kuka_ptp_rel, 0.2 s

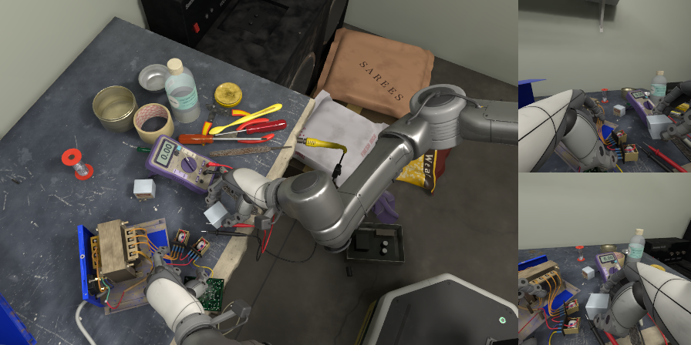R joints 56 18 -64 92 10 -82 121, 726 72 79, 32 44 -84, 85 -53 5, 26, tips 15 28 134, 27 70 135, 7 70 135, -11 46 60. L joints 36 53 -49 100 25 -26 81, 738 192 76, 27 -61 -75, -95 -5 -30, 39, tips 13 -14 134, 17 -91 136, 7 -47 80, -11 -43 71. Torso joints 637. Camera 522 303 866, 20 -39 -90, -89 -46 0

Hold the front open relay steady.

R: PTP_REL {A1 1.48, A2 0.87, A3 -2.48, A4 -0.80, A5 0.50, A6 3.07, A7 -4.74}
R: GRIP(11.7)
L: PTP_REL {A1 -0.01, A2 -0.11, A3 -0.01, A4 -0.11, A5 -0.06, A6 0.03, A7 -0.03}
L: GRIP(35.2)
L: SET_thumb({thumb_x 0.3, thumb_y -1.3, thumb_z 0.0})
L: SET_index({index_x -0.5, index_y 2.1, index_z 0.0})
